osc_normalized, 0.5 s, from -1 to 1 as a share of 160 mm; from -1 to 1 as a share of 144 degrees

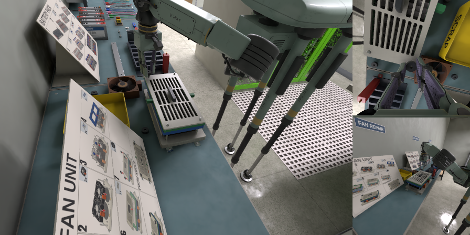R 632 -20 124, 0 0 -100, 96 27 0, 23. Base. Camera 769 623 513, -29 -65 -70, -94 31 9

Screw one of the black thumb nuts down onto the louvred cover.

[0.000, -0.007, -0.036, 0.000, 0.000, 0.000, 0.76, 0.000, 0.000, 0.000]
